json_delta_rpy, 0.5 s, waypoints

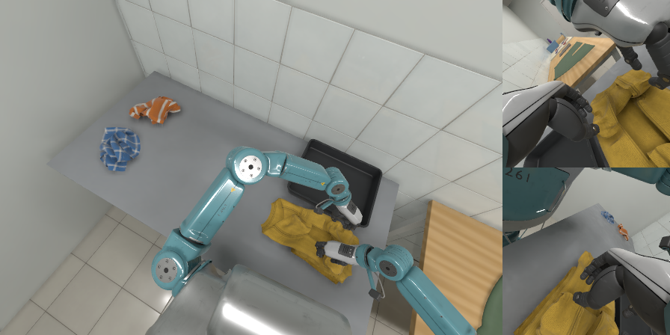R 433 -82 901, 1 -4 -100, -17 99 -4, 28, tips 15 25 124, 21 68 125, 4 68 125. L 567 -60 901, 0 -4 -100, -17 98 -4, 26, tips 15 -26 124, 21 -67 125, 4 -67 125. Base. Camera 158 97 1692, 41 25 -88, 63 -77 7

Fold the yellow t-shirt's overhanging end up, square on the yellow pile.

{"right": {"position": {"x": -0.2, "y": 1.9, "z": 11.4}, "thumb": {"thumb_x": -0.2, "thumb_y": -0.2, "thumb_z": 0.2}, "index": {"index_x": 0.0, "index_y": -0.2, "index_z": 0.0}, "middle": {"middle_x": 0.0, "middle_y": -0.1, "middle_z": 0.0}}, "left": {"position": {"x": 0.1, "y": 2.6, "z": 11.6}, "rotation": {"roll": 0.0, "pitch": 0.1, "yaw": 0.0}, "grip": 0.28, "thumb": {"thumb_x": 0.1, "thumb_y": 0.8, "thumb_z": 0.1}, "index": {"index_x": 0.0, "index_y": -0.3, "index_z": 0.1}, "middle": {"middle_x": 0.0, "middle_y": -0.2, "middle_z": 0.1}}, "base": {"forward": 0.0, "left": 0.1, "turn_left": 0.0}}
